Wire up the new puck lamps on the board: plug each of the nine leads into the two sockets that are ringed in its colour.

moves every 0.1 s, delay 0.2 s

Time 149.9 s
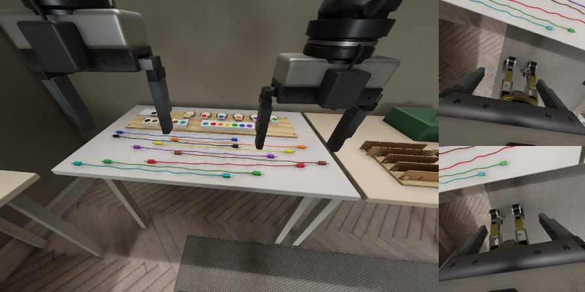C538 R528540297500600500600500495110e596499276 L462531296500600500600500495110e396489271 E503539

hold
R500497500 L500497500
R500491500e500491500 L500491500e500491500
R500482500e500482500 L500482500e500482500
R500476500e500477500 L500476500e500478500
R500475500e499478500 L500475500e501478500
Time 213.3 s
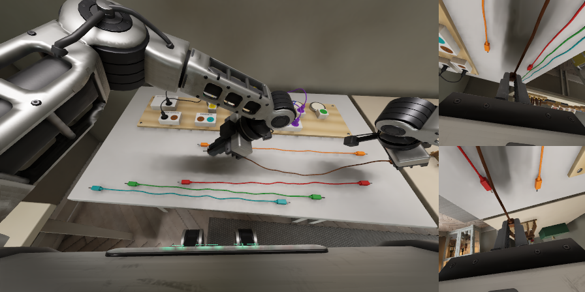C555 R619589301562578496513495599012e626529246 L489589311437578503502506400012e458518304 E499555

R447467520505511518500 L482468517505487484500
R445470521504511518500 L482470518505486484500
R443474522504512517500e488483532 L481474519505486484500
R442477523505512517500 L480477520505486484500
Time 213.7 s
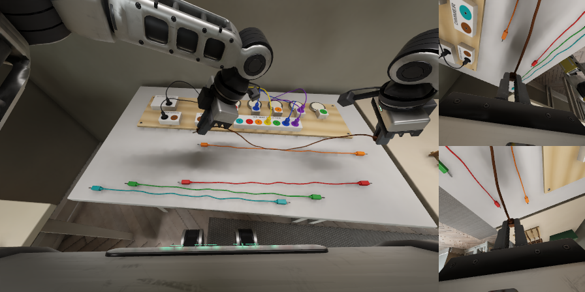C555 R599575308543590494527493596012e624525255 L483576317455589500520510403012e442507304 E499555

R441479525507513518500 L480479521507486483500
R440482525508513518500 L480482522509485483500
R440486525511513518500 L480484523511484483500
R440488525513513517500e486492519 L480487523513485483500
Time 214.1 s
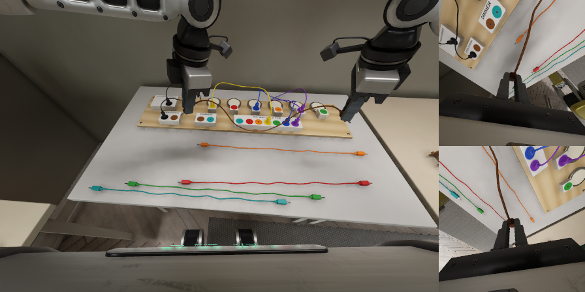C555 R570564320514599498549495587012e615518272 L473565327483598503547511412012e416503298 E499555

R442490524514513517500 L480490521515486484500
R444492524516512517500 L480492520516486484500
R446495523517511516500 L482494520516486483500
R447496523518511516500 L482496520517487483500
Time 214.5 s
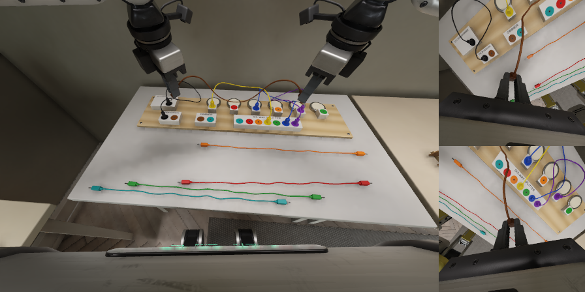C555 R545560330490598518566493575012e609516280 L464560337505597524568514428012e398505289 E499555

R446499523518511516500 L481498519517487483500
R446500524517510517500e482505519 L481499519516488483500
R444501524516509517500e475507523 L481501520515488483500
R442503524514509515500e468510527 L481503521513489485500
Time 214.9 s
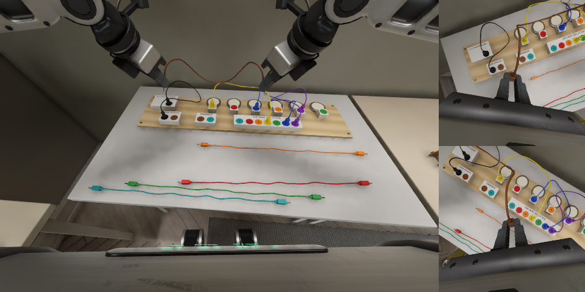C555 R521559340473585545579493560012e602517288 L456559345522584549584510446012e384513278 E499555

R442507525510507512500e460511529 L483506521509492488500
R443511526507504508500e454512528 L484510522506495492500
R448520524e453514524 L486519521
R454530520502500501500e454518519 L490529517
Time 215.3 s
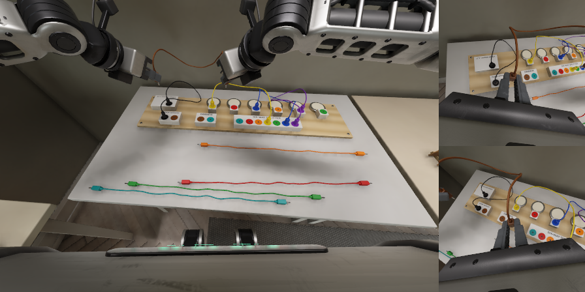C555 R499561350465573559586500552012e590521297 L450561354529572563591501458012e379518273 E499555

R466542513 L502541509
R477552506 L513550502
R489557502e485531502 L513555499
R496556501e491529499 L506554499
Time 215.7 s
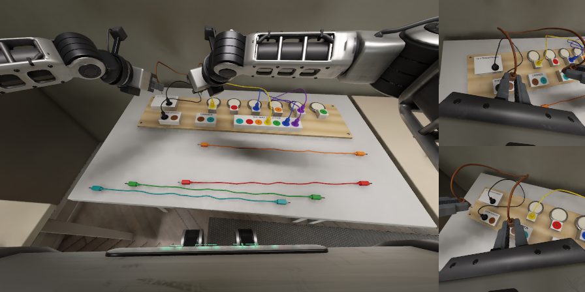C555 R480575356464571560586501551012e571528306 L448576359529571564591500458012e380524275 E499555

R500545500 L502544499
R501532499 L501530499
R501517500 L500515499
R501506500 L500505500
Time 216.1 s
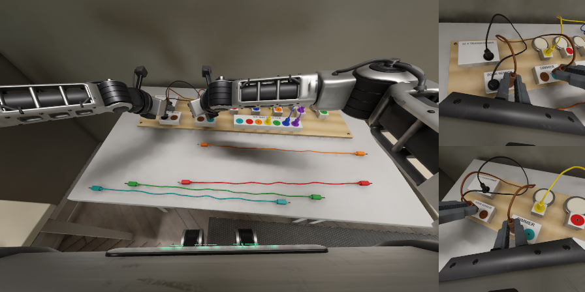C555 R478597357464571561586500551012e566542306 L451598359529571564591500458012e383535279 E499555

hold
hold
R500502501 L499502500
R499505501499500499500 L498505500499500500500
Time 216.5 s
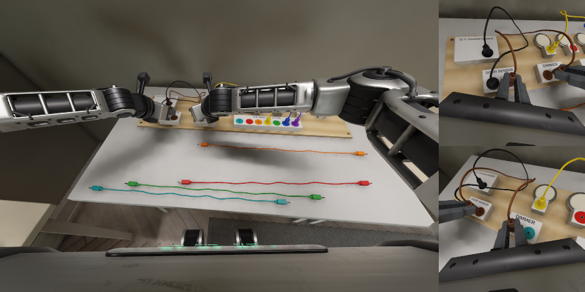C555 R478599357464571561586500551012e566543305 L451599359529571564591500459012e383536279 E499555

R499507500 L499507500
R500507500 L500507500
R500507500 L500506500499500501500
R501508500499500499500 L499507499
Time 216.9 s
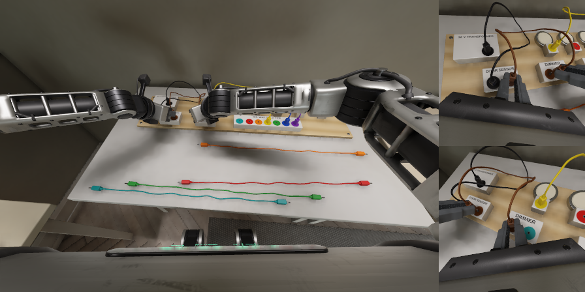C555 R478601357464572560586500551012e565544305 L451601359529571564591500458012e384537279 E499555

R503511499 L498511498
R504514498498501499500 L497514496498499501500e501501501
R505513498 L497512496
hold
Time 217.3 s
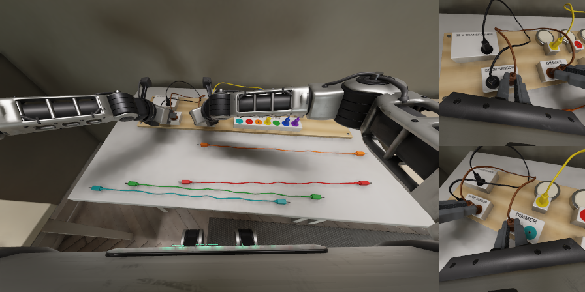C555 R478603357463571561586500551012e565546305 L451603359529571564591500458012e384538280 E499555

L497511496496500501500
hold
hold
R504516499496501497500 L498516497
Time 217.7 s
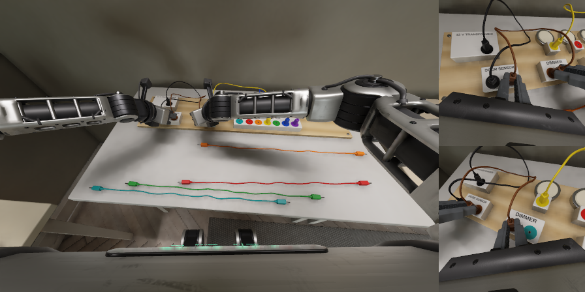C554 R478603357463570561586501551012e565547305 L450604359530570564591500458012e384538280 E499555

R503521499 L498521498
R503522499 L498521498
R503520499496500497500 L498520498495500502500
hold
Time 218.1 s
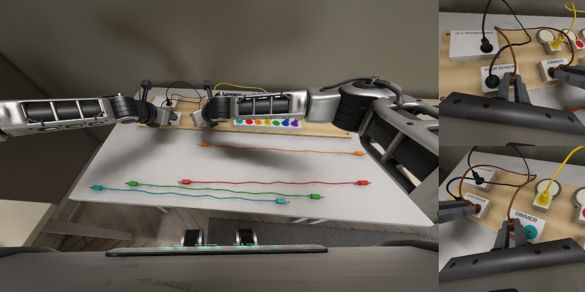C554 R478605358463570561586500551012e565548306 L450605360530570565591500458012e384539281 E499555

hold
R502509500497501498500e499497501 L499510499497499501500
R501501500499501499510e501496501 L499501500499499500510
R501499500e500497501 L499499500
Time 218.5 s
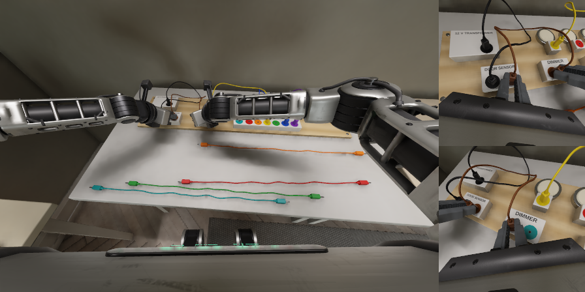C554 R478605358463570561586500551012e565547306 L450605360529570565591500459012e384538281 E499555

R501499500500500499500e499496501
Re500497500
hold
hold
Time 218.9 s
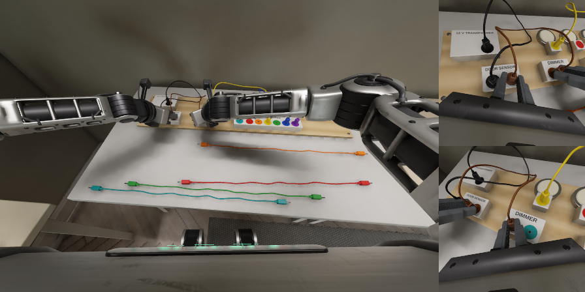C555 R478604357464570561586500551012e565546305 L450604359529571564591500459022e384538280 E499555

hold
R500499499 L500500499
R501496498 L499496497
R505485494 L496485493
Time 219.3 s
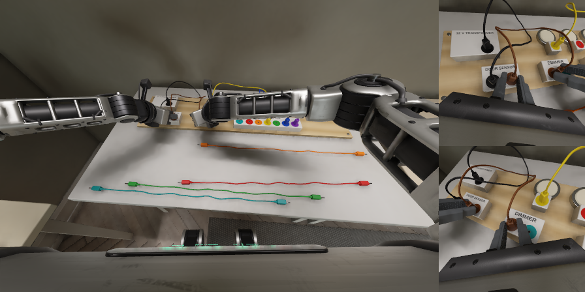C555 R478604357464571561586500551022e565546305 L450604359529571564591500459022e384538280 E499555

R509473488 L493472489
R515463480498499498500 L489462481499502503500
R520459474495497494500e520465500 L484459475496504507500
R522463471492493488500 L483464474492508512500
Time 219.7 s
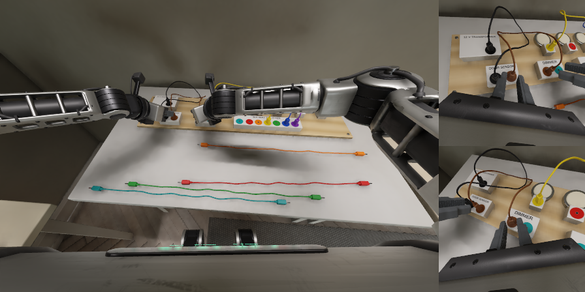C555 R482594351465572560586499552022e571541305 L447593354528572564591501458022e379532274 E499555

R523471470489491482500 L483472474488511517500
R523479470487490480500 L483479474486513519500
R523483470487489480510 L483483474486513520510e502480500
R524487470487489480500 L482487474486513520500e503483502
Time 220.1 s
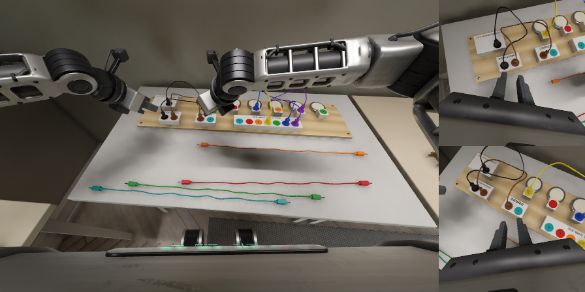C555 R491581340474584548579490560022e576527305 L440581344520584551584512447022e376524269 E499555

R525491469487490480500 L482491474486513520500e504484503
R526494468486490480500 L481494473487512520500
R526496468486490480500 L480497473487512520500
R526500467487490480500 L480500472486512520500
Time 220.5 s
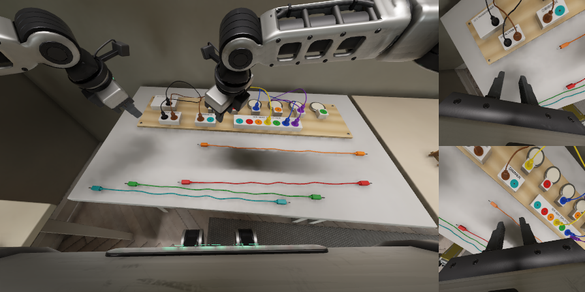C555 R503575325498597525562481576032e575515303 L432575330499596528564523427032e377515269 E499555

R527504467487490480500 L479503471486513520500
R528507466487489480500e490496502 L479506471487513520500
R527509466487489480500e489498503 L479510471487512520500
R527512467487490480500e487499503 L479513471487512520500
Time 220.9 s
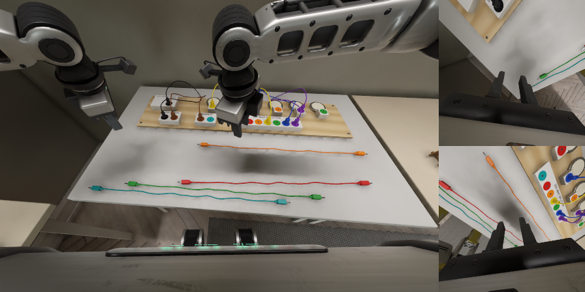C555 R513576313521597510546481587032e574513304 L424576320477596514544523413032e378513270 E499555

R527516467487490480500e483495503 L479516472487512520500
R527518467487490480500e478492503 L479518471487512519500
R527520467488491481500e477497504 L479520471487512519500
R529525465489491483500e479510505 L477525469488511518500
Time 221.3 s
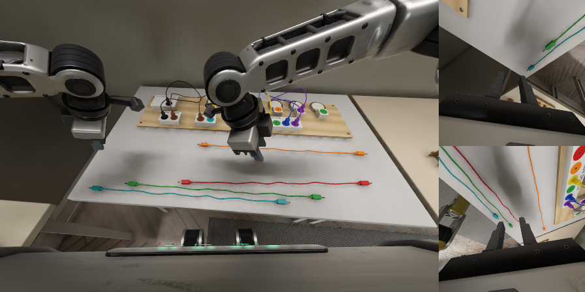C555 R525582298549587498526488596032e568512305 L414582307450587502521515403032e380513273 E499555

R531529464490492485500 L476529469490510515500
R529534467493495490500 L478533471493506509500
R524536472 L481536476497502504500
R515533482 L488533485
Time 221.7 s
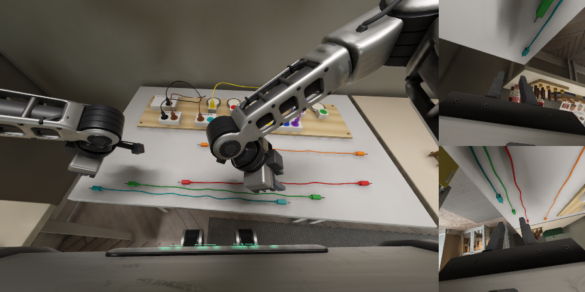C555 R538593283569572492512499599032e559515307 L404593294431572499503501400032e382518277 E499555

R507526491500500500500 L494526493
R502515497e501516501 L498515497
Re504508500
L501500500
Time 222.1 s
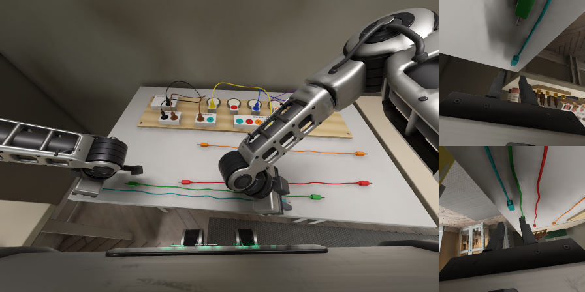C555 R544606276571570492511500599032e558526308 L399606288429571498502500400032e380526276 E499555

hold
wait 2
R500506503500498500493 L499506501500505500493e498507498
R499512506500496500500e497503500 L499512502500510500500e496514495
R499515504e495510500 L499515501500508500500e498518495
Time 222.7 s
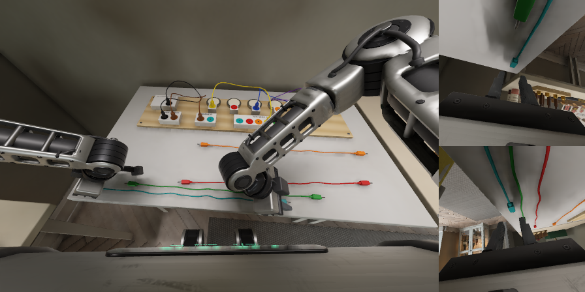C555 R544606276570571492511500599032e558529308 L400607288429571499502500400032e380527276 E499555

R500515502 L499515501e498516496
R501512500 L500511501
R500507500 L500507500500500500492
R499505500500500500492 L500505500
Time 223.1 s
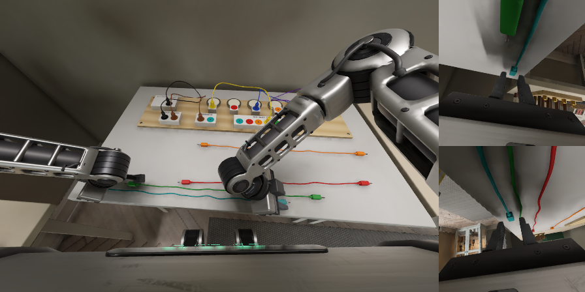C555 R544612277571570494508500600032e557532308 L399613288430571505493500400025e379533274 E499555

R500505500 L500505500
R500503500 L500503500
hold
hold
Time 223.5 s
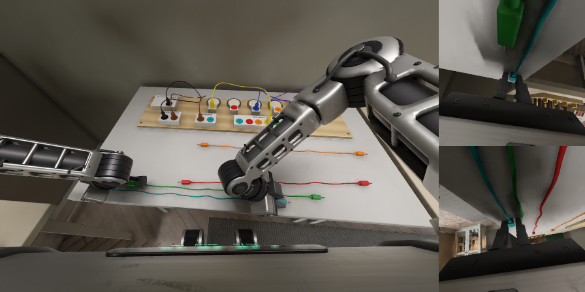C555 R544615277571570494508500600017e556534308 L399615288429571505493500400017e380535275 E499555

R500501500500500501483 L500501500500500500483
hold
hold
R500501500500500500500
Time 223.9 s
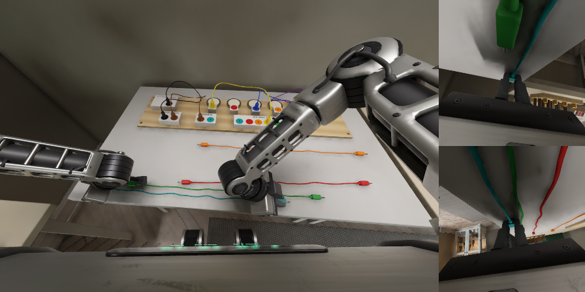C555 R544615277571571495508500600012e556534308 L399615288429570505492500400012e380535275 E499555

hold
hold
R498486501 L503486501
R495469502 L507470502500499499500
R493456506502502503500 L513456505502497496500
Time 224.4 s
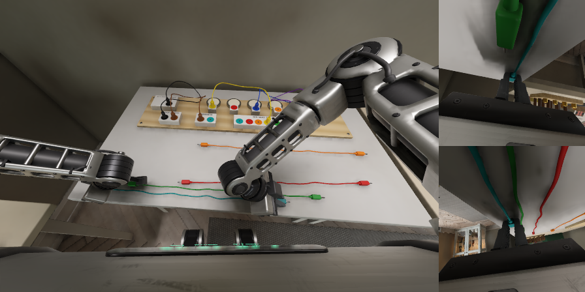C555 R544615277571570495507500600012e557533308 L399615288429570505492500400012e380534275 E499555

R492450511504504507500 L519450509504495493500
R491448517505507512500 L525448514505491488500
R491450521506510516500 L530450519506488484500e499474496
R491453525506512519500 L534454523506486481500
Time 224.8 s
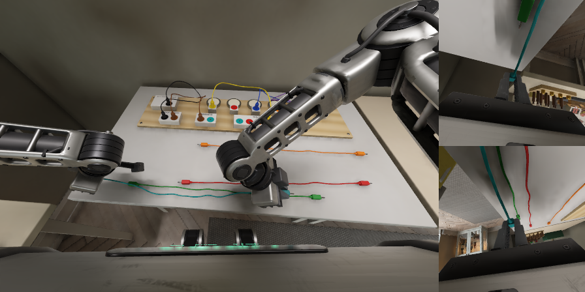C555 R541598280566575495510497599012e562521307 L405598291433575505497504400012e378528272 E499555

R491457529506512521500 L537457526506485480500
R490461533506513521500 L539462529506483480500
R490466536506514520500e535489477 L541467532506483480500
R490473538507515520500e528495480 L541473534507483481500
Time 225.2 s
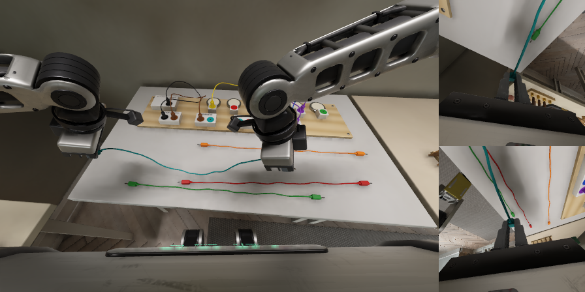C555 R537577291542590494528494596012e582507299 L419577300455589501519510402012e378518271 E499555

R491478539509514519500e523500484 L540478535510483482500
R491483538511514518500e519503487 L539483534512484482500
R491486536513513517500 L537487533513485483500
R492490535515512516500 L535491531515485483500
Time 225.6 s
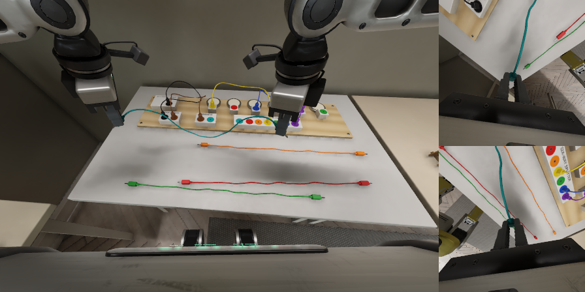C555 R532564309509600500552495585012e597505288 L439564317485599505550512414012e385512279 E499555

R493493534516512515500 L533493530516486483500
R493496532516512515500 L532496529517487483500e504502504
R493497531517511515500 L531498529517487484500
R493498531517510516500 L531499529517487484500
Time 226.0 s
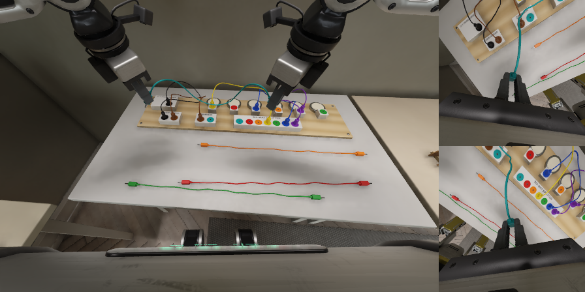C555 R529560324487597522569492572012e603508284 L455560330508596526570513430012e387513282 E499555

R492500532517510516500e510512494 L532501529517488483500
R492504535515510516500e506513498 L535505531516488482500
R491509537514509516500e503518502 L537510533515489483500
R491521537510506512500e496520509 L537521533510492488500
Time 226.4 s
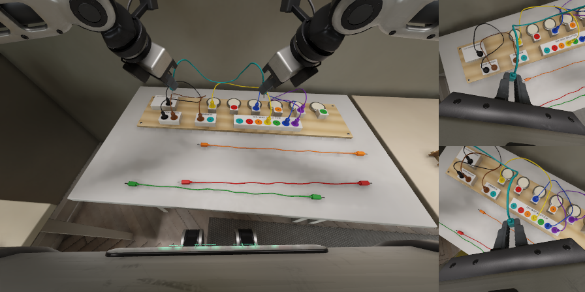C555 R525559338471583549581493559012e607514282 L469559343523583552585509449012e391516287 E499555

R490533532505504507500e491520514 L534533529506495493500
R487545520502502503500e488523516 L526546517503498497500
R485553507e486527516 L518554504
R490556501e489529511 L510557499e507517505
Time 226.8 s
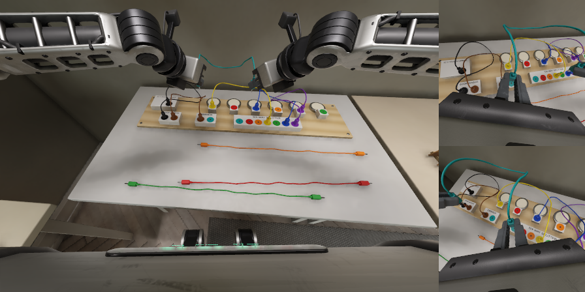C555 R522567352464571560586500551012e605520286 L483567355529572564591500459012e400523294 E499555

R496554499e492529506 L504555499e507530502
R500544499e494525503 L501544499
R499531499e497517501 L499532499
R500516500 L499516499
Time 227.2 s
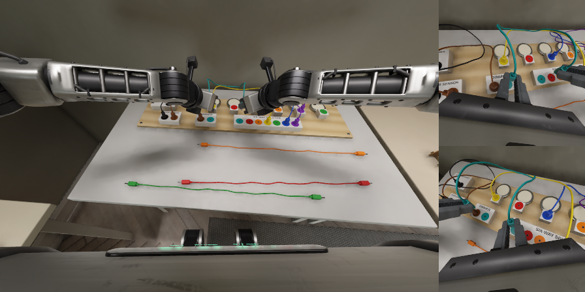C555 R518593354464571561586500551012e600535291 L488593356529571564591500459012e406538298 E499555

hold
hold
hold
R500502500 L499502500
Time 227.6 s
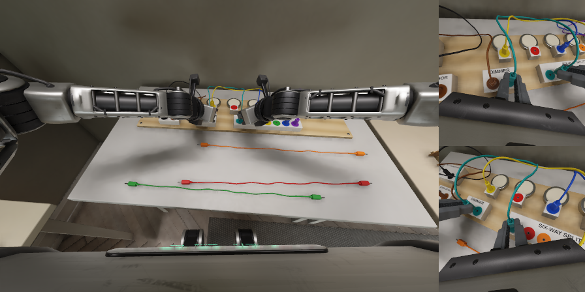C555 R518599354464571561586500551012e599537291 L488599356529571564591500459012e407541298 E499555

R499505500499500500500 L499505500499500500500
R499507500 L499507500
R500507500 L500507499
R501507499500500499500 L500507499
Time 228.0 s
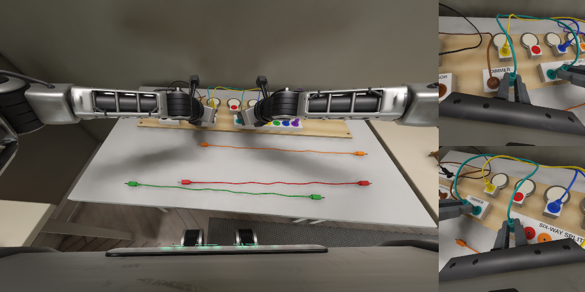C555 R517601354464571560586500551012e599537291 L488600356529571564591500459012e406541297 E499555

R501507499499500499500 L499508499499500501500
R502511498498500499500 L498511498498500501500
R504514497 L497514497497500501500
R504512496 L497511496
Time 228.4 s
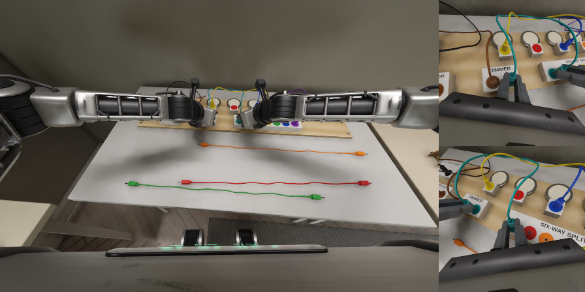C555 R517603354464571560586500551012e598539292 L488603356529571564591500459012e407543297 E499555

R504510496497501498500 L497511496
hold
hold
R503516497 L497516497
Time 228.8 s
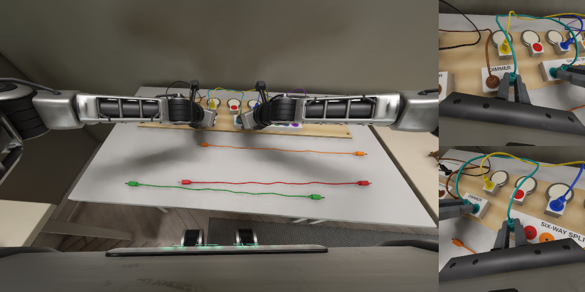C555 R517603354464570561586500551012e599540291 L488603356530570565591500458012e407544297 E499555

R503520498 L498520498
R503521498495501497500 L498520498495499502500
R503519498 L498520498
hold
